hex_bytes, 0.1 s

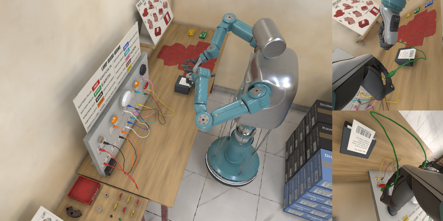R 121 1057 1280, -92 18 34, -12 71 -70, 1, tips 18 35 106, 18 56 108, 6 45 62. L 165 1095 1119, -1 100 0, 53 0 -85, 0, tips 18 -36 105, 19 -57 107, 7 -45 63. Base. Camera 1329, 0 77 64, 100 0 0

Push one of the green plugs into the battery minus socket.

72B7F87A184E84F815FFF80080080080080080080080080070982772E8037FC87AFFF800800800800800800800800800800800800
